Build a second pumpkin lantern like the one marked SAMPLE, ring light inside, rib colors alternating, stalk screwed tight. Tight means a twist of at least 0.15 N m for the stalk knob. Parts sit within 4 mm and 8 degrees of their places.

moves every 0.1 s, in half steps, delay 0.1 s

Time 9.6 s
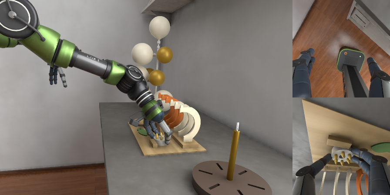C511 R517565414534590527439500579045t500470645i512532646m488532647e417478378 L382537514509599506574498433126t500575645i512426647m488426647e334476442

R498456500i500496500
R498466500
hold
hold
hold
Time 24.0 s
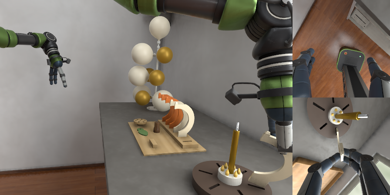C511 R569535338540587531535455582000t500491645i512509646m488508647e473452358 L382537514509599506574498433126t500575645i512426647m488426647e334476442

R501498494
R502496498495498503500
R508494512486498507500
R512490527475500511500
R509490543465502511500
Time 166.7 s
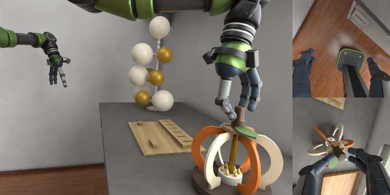C511 R555523357527593525568463563033t500474646i512525646m488524646e467459367 L382537514509599506574498433126t500575645i512426647m488426647e334476442

R501498496498356500500
R502498498498356500500
R502498498498358500500
R502498500498358500500
R504496501498358498500
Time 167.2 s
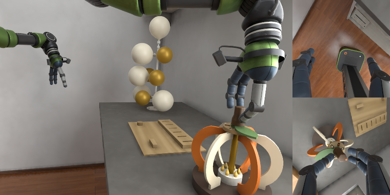C511 R555523357493593536482463591033t500474646i512525646m488524646e471455366 L382537514509599506574498433126t500575645i512426647m488426647e334476442

R503498503498356498500
R503496503498368498500
R502498502498390498500
R500498500498424498500
R498496500500456498500
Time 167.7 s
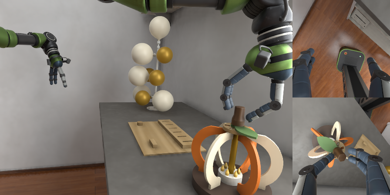C511 R555523357469593519421464550033t500474646i512525646m488524646e473453366 L382537514509599506574498433126t500575645i512426647m488426647e334476442

R498496500
hold
hold
hold
Rt500504500i500496500m500496500
Rt500505500i500495500m500495500
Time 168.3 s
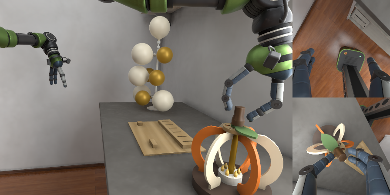C511 R556523357468593515415464539032t500475646i512524646m488524646e474453367 L382537514509599506574498433126t500575645i512426647m488426647e334476442

Rt500505500
Rt500505500i500495500m500495500
Rt500505500i500495500m500495500
Rt500505500i500495500m500495500
Rt500500499i500495500m500495500
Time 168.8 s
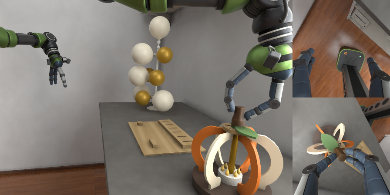C511 R556523357468593515415464539019t500481646i512517647m488517646e474453367 L382537514509599506574498433126t500575645i512426647m488426647e334476442

Rt500499500i500495500m500495500
Ri500495500m500495500
Ri500495500m500501500
Rt500505499i500497499m500497499
Rt500515494i500491496m500490496
Rt500519492i500489494m500486494
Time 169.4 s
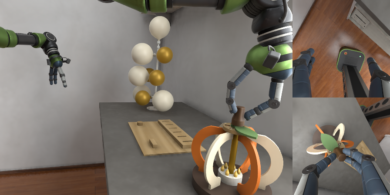C511 R556523357468593515415464539016t500480646i512512647m488514647e474453367 L382537514509599506574498433126t500575645i512426647m488426647e334476442

Ri500489495
R496496501500504500500i500488495m500486494
R496494499500522500500
R494494499500548500500
R495494497500584500500t500517493i500488495
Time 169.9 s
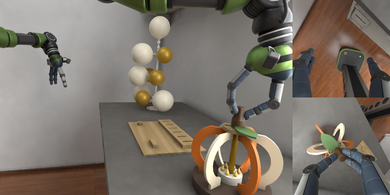C511 R556523357468593516417464542011t500483644i512511646m488512646e473453367 L382537514509599506574498433126t500575645i512426647m488426647e334476442

R493494496500612500500i500487495m500485494
R491494496500632500500t500519492i500486494
R490494498500640502500t500521490i500485493m500483492
R490496498500642502500t500523489i500484492m500482491
R490496500500642502500
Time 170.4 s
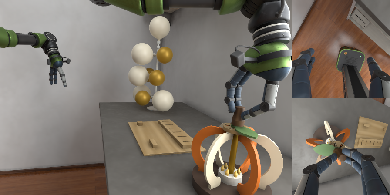C511 R555523356491593535476464590011t500483644i512510646m488512646e470456366 L382536514509599506574498433126t500575645i512426647m488426647e334476442

R489496502500644502500m500482492
R489494502500644502500t500522490
R489494504500644502500
R491496504500642500500
R493496505500642500500
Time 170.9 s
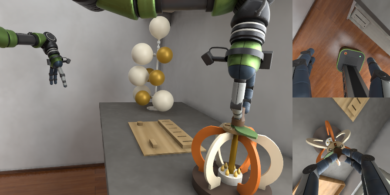C511 R555523357525593526564464568011t500483644i512510646m488512646e466460367 L382536514509599506574498433126t500575645i512426647m488426647e334476442

R492496507500642500500
R494494507502642502500
R496496507502642500500
R496496507502642500500
R499496506500644500500
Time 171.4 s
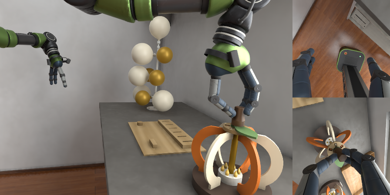C511 R555523357536593496593464492011t500483644i512510646m488512646e465460368 L382537514509599506574498433126t500575645i512426647m488426647e334476442

R499496506502644500500
R501496504502644500500
R501496504502644500500
R502496502500644500500
R502496502500644498500
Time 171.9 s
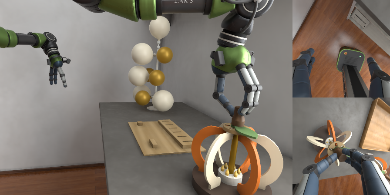C511 R555523358512593466534464413011t500483644i512510646m488512646e469458370 L382537514509599506574498433126t500575645i512426647m488426647e334476442

R502496500500642498500
R502496498500642498500
R500496498500642498500
R501496496498644498500
R501496496498640498500
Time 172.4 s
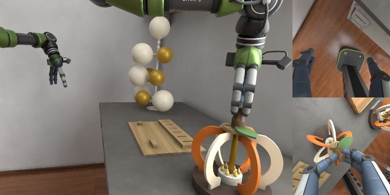C511 R556523357481593469452464420011t500483644i512510646m488512646e472455369 L382537514509599506574498433126t500575645i512426647m488426647e334476442

R499496496498620498500
R498496498500596498500m500481491
R498496498500560500500
hold
R496496501498512500500
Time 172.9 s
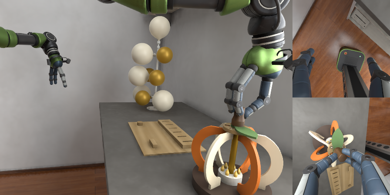C511 R556523357465593492409464477010t500483644i512510646m488512646e474453368 L382536514509599506574498433126t500575645i512426647m488426647e334476442

hold
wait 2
Rt500511496i500492497m500490496
Rt500501500i500499500m500499500
Rt500499500i500501500m500501500
R498496502t500497500i500503500m500503500
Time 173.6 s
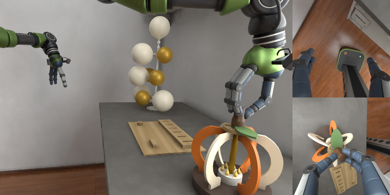C511 R556523357465594493408465483013t500482645i512511646m488513647e474453368 L382536514509599506574498433126t500575645i512426647m488426647e334476442

Rt500497499i500504499m500504499
Rt500492500i500512500m500511500
Rt500492501i500513500m500511500
Rt500495501m500508500
Rt500499501i500504500
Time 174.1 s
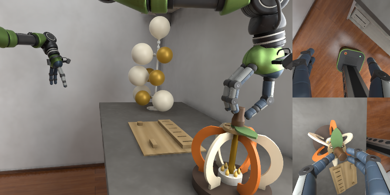C511 R556523357465593493408464483032t500474645i512523647m488523647e474453368 L382537514509599506574498433126t500575645i512426647m488426647e334476442

hold
R496498499500488500500i500499500
R496498501500466500500
R493498505500434500500
R492496507500400500500
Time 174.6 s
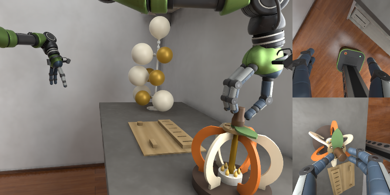C511 R556523357466593490411464473034t500474646i512525647m488525646e474453368 L382537514509599506574498433126t500575645i512426647m488426647e334476442

R492496507500376500500
R492498507500364500500
R492498507502360500500
R493498505502358500500
R491498502502358500500
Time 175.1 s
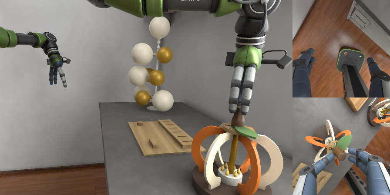C511 R555523357489593465472463411034t500474646i512525647m488525646e470456369 L382537514509599506574498433126t500575645i512426647m488426647e334476442

R491498502502356500500
R492498500502356500500
R490498500500358500500
R490498498500358500500
R493498496500358500500
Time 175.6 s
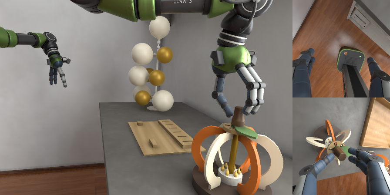C511 R555523357521593470553463424034t500474646i512525647m488525646e467459369 L382537514509599506574498433126t500575645i512426647m488426647e334476442

R493498496500358502500
R495498495500358502500
R495498495500356502500
R495498495500356502500
R497496495500356502500
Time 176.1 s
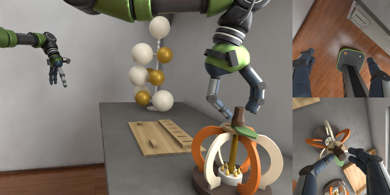C511 R555523357536593505592463514034t500474646i512525647m488525646e465460368 L382537514509599506574498433126t500575645i512426647m488426647e334476442

R497496495500358502500
R499496496500358502500
R499498496498356500500
R501498496498356500500
R503498497498356500500
